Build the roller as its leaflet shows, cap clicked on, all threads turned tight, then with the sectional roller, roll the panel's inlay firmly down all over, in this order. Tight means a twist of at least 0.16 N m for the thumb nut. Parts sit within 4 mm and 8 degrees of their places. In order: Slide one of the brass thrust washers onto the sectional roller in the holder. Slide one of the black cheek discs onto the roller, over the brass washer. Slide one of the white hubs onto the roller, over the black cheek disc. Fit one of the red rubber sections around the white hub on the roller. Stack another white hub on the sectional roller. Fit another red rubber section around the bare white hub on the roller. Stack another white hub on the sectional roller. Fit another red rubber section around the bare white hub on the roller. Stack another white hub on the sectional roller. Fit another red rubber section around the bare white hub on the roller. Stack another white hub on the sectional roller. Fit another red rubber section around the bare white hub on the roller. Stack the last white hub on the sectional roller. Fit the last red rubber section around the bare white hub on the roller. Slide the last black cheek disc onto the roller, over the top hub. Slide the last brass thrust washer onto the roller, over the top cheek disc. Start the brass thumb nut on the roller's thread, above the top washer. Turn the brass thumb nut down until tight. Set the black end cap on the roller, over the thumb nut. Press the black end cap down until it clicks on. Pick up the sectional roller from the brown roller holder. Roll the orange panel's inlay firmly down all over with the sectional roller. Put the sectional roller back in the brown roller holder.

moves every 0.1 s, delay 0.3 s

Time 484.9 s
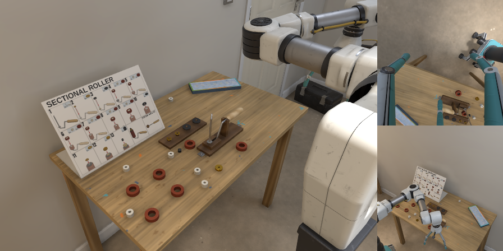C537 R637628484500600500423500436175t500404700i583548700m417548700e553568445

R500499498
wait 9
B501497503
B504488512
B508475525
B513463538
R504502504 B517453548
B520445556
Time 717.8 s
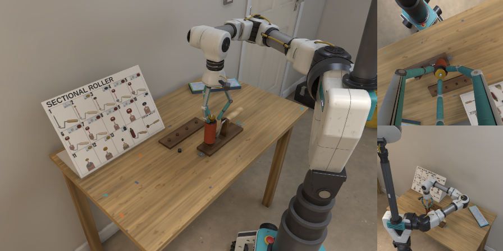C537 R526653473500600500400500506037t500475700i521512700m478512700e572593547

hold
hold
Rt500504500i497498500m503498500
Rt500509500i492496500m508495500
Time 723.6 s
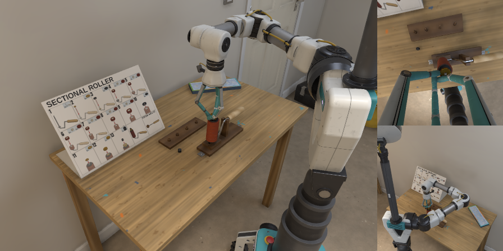C537 R525653473500600499599500514010t500498693i486501688m495482689e573589547

Rt500515495i493488495m525503493
Ri493490495m521497492
Rt500507497i502495499m513501495
Rt500489503i521506507m494512504
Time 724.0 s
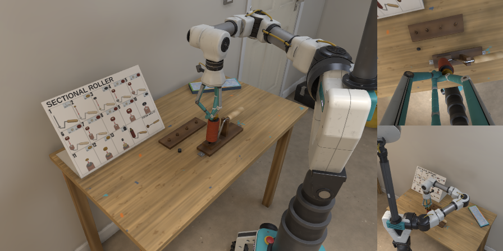C537 R525653473500600499599501514009t500501694i484499689m498483691e573589548

Rt500476505i535515510m478522507
Rt500474505i536515510m476523507
Rt500477505i537515510m481522507
Rt500494501i536521510m497514502
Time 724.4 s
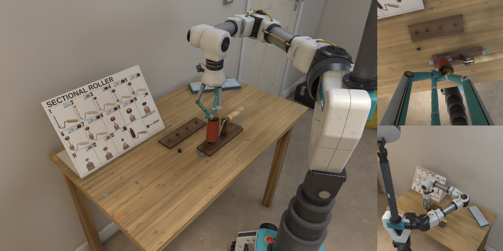C537 R525653473500600499599500514009t500498694i487499690m496482692e573589548

Ri539525510m502509501
Ri542528511
Rt500501500i546531511
Ri549534510
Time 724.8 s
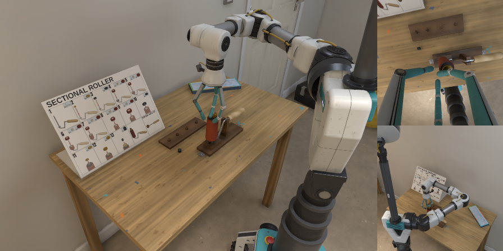C537 R525652472500600499599501514023t500474700i500496691m477509699e573588548

Ri553537510
Ri554538509
Ri553538509
Ri552538509
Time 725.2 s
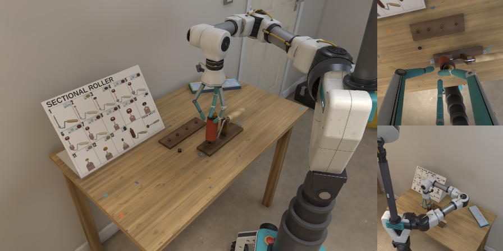C537 R525652471499600499599501514022t500475700i503498692m479512699e573588548

Ri551538509
Ri551538508
R506505508i551539508
R505504506i550539508
R504504505i550539508
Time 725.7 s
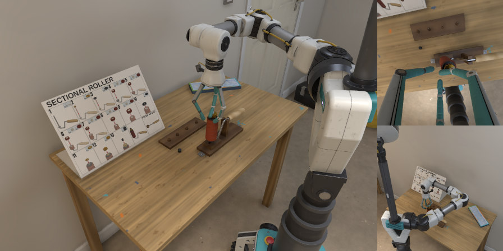C537 R524652471499600499599501514024t500475700i505500693m479512699e573588548

R504504503i549539508
R504504503
R504504502i547537507
R504505501i545537506
R504505500i544536506
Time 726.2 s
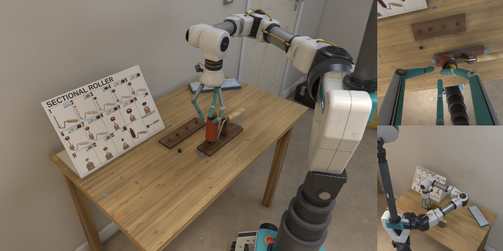C537 R523652470499600499599501514026t500475700i508503694m479512699e572588547

R503505500
R503505500
R503505499
R503505499
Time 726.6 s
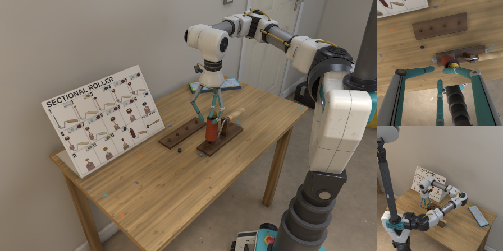C537 R523652468499600499599501514031t500475700i514508696m479512699e569588546

R503505499
R502505499i533529503
R502504498i531528503
R502504497i529526503
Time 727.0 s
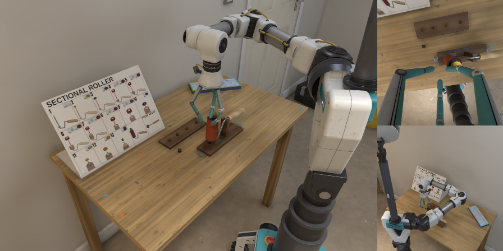C537 R522651466500600500599501514036t500475700i521512698m479512699e567587544

R502504497i527524502
R502504497i525522502
R502504497i522520502
R502503497i519518502
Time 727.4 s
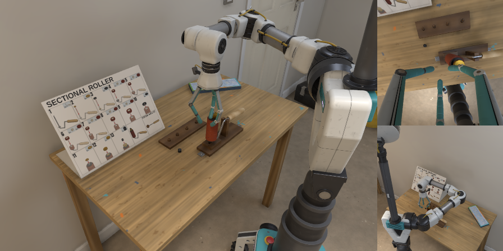C537 R521651465500600500599500514041t500475700i526516700m479512699e564587543

R502503497i517515502
R502502498i514513501
R502502499i512510501
Ri509508501
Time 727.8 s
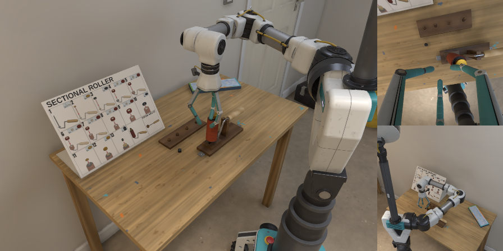C537 R520652463500600500599500514045t500475700i531521702m479512699e562587541

Ri507506501
Ri505504500
Ri503502500
Ri502501500
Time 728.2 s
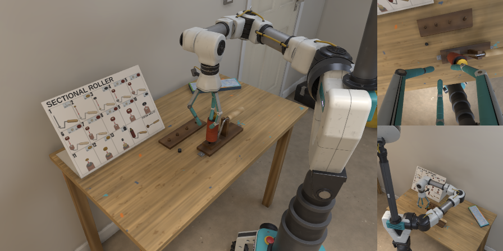C537 R520652462500600500599500514046t500475700i532522702m479512699e562587541

Ri501500500
Ri499499500
Ri498498499
Ri497498499
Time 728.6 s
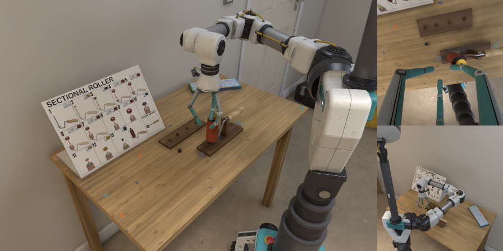C537 R521652462500600499599500514044t500475700i530520701m479512699e562588541

Ri496497499
R500499497i495496499
R499499495i495496499
R498498493
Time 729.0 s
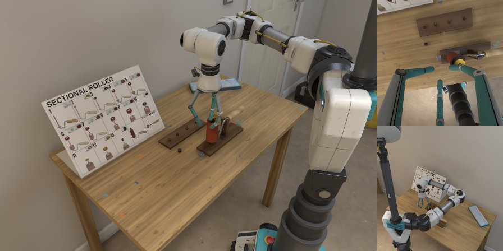C537 R521652462500600499599500514042t500475700i527517701m479512699e562588541

R498496492
R498493492
R498490493
R499487495
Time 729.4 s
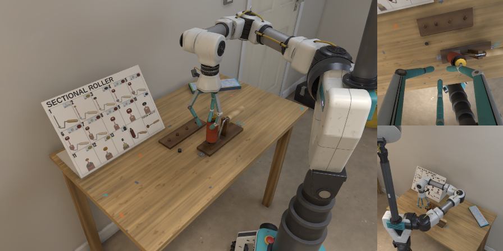C537 R520652462500600499599500514037t500475700i522513700m479512699e561588540

R499484496
R500482497
R500481497
R501482498
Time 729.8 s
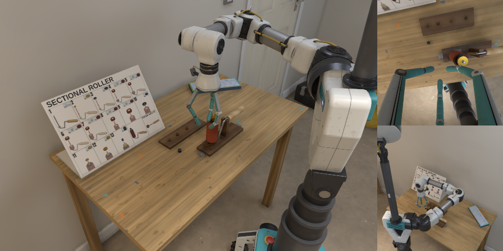C537 R520650460500600499599500514037t500475700i522513699m479512699e559586539

R501487499
R501491499
hold
hold
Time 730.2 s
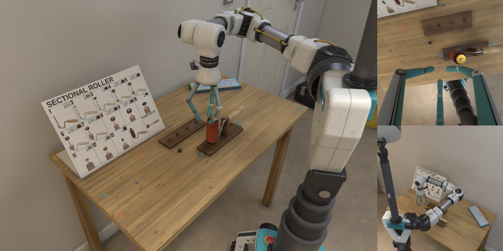C537 R519644459500600499599500514037t500475700i522513699m479512699e558583538

hold
R503499505t500499500i501500500m499501500
R507498513t500498500i502501500m498501500
R513498525e529502520
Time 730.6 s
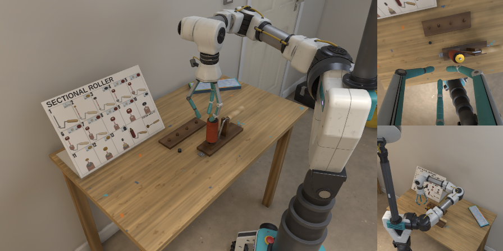C537 R519642459500600499599500514037t500475700i522513699m479512699e558583538

R517499532e537503524
R518503534t500499500e540504524
R516507530501500500500e535508520
R511510520
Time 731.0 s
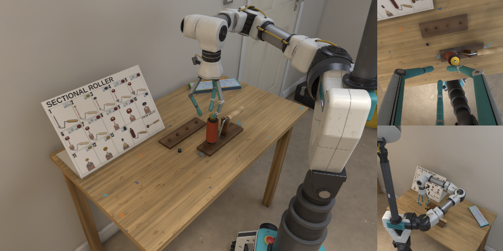C537 R522641465500600499599500514041t500473700i523514700m477513700e562583541

R506511510
R502509503
R501507500
hold
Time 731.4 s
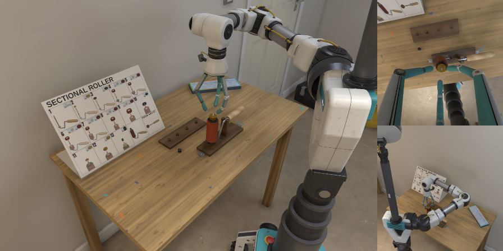C537 R527644475500600500599500514042t500472700i524514700m477513700e574585548

hold
R500500498
hold
hold
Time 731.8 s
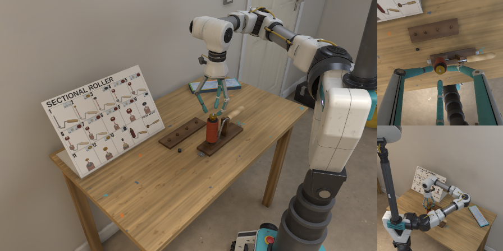C537 R527647475500600500599500514042t500472700i524514700m477513700e575586548

R501499499
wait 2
R501504499
R501510499
R501514499
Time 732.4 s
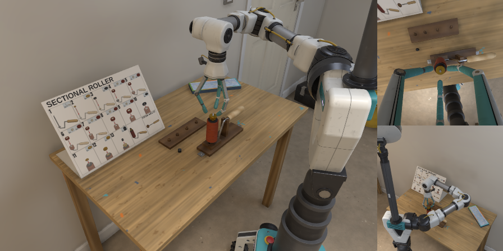C537 R527647475500600500599500514042t500472700i524514700m477513700e575586548

R501514500
R501511499
R501507499
R501503498
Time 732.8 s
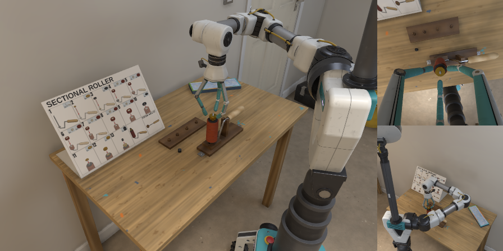C537 R527650475500600500599500514042t500472700i524514700m477513700e575588549

hold
hold
Rt500503500i498498500m503499500
Rt500509500i493496500m507496500
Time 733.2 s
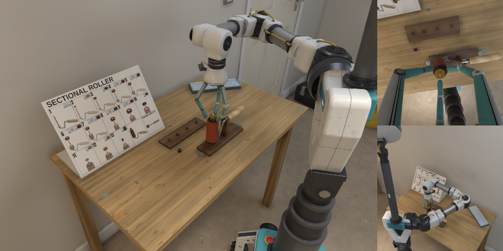C537 R527653476500600500599500514042t500472700i524514700m477513700e575589549

Rt500512500i490494500m510494500
Rt500503500i498499500m501499500
Rt500504498i494497498m506497498
Rt500510496i488493495m513492495
Rt500516494i480488492m521488492
